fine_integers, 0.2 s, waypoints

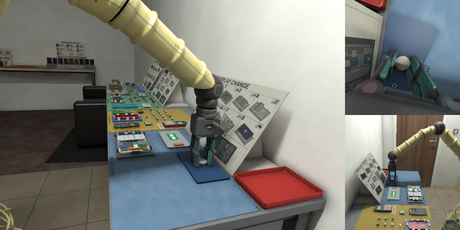R 862 -121 28, 0 -1 -100, -100 -8 0, 35. Base. Camera 613 -692 354, 23 93 -29, 97 -23 5
86190,-12103,2786,23031,-21344,116,3510,0,0,0

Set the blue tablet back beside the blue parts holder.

86183,-12033,2660,23035,-21350,134,5195,-1,0,1
